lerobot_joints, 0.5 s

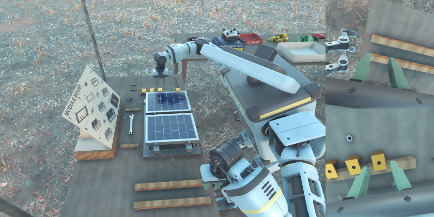R joints 134 71 -115 90 95 -80 106, 500 -495 877, 0 0 -100, -100 -3 0, 42. L joints 97 72 -47 132 99 -110 -31, 365 331 988, 1 0 -100, 100 1 1, 34. Torso joints 381. Base. Camera 568 590 1643, -6 -73 -69, -100 8 0
{"right_j1.pos": 134.4, "right_j2.pos": 70.8, "right_j3.pos": -114.6, "right_j4.pos": 89.7, "right_j5.pos": 95.3, "right_j6.pos": -80.1, "right_j7.pos": 105.8, "right_grip.pos": 38, "left_j1.pos": 96.6, "left_j2.pos": 72.1, "left_j3.pos": -46.8, "left_j4.pos": 132.0, "left_j5.pos": 99.4, "left_j6.pos": -110.1, "left_j7.pos": -30.7, "left_grip.pos": 31, "t1.pos": 380.6, "forward.pos": 0.0, "left.pos": 0.0, "turn_left.pos": 0.0}

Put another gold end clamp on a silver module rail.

{"right_j1.pos": 132.7, "right_j2.pos": 70.4, "right_j3.pos": -114.7, "right_j4.pos": 88.6, "right_j5.pos": 95.0, "right_j6.pos": -78.5, "right_j7.pos": 107.3, "right_grip.pos": 38, "left_j1.pos": 96.6, "left_j2.pos": 72.1, "left_j3.pos": -46.8, "left_j4.pos": 132.0, "left_j5.pos": 99.4, "left_j6.pos": -110.1, "left_j7.pos": -30.7, "left_grip.pos": 31, "t1.pos": 380.6, "forward.pos": -0.2, "left.pos": -0.1, "turn_left.pos": 0.0}
